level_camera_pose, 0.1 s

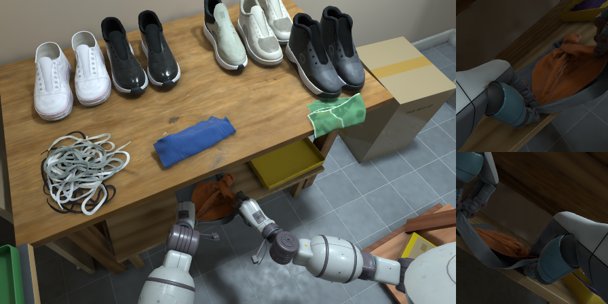R 52 1104 495, -38 72 58, -40 -69 60, 2, tips 21 46 153, 30 67 156, 6 70 154. L -126 1102 426, -2 99 10, 20 10 -97, 0, tips 22 -50 154, 30 -69 155, 6 -66 155. Base. Camera 1495, 1 83 56, 100 -1 0
R513776374462572558460431560002t500500500i500500500m500500500 L469775357498599510520510403000t500500500i500500500m500500500 B500500500

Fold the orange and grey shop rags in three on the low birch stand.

R513776373462572558460431560033t500485500i500519499m500513501 Lt502481493i499512496m501506497
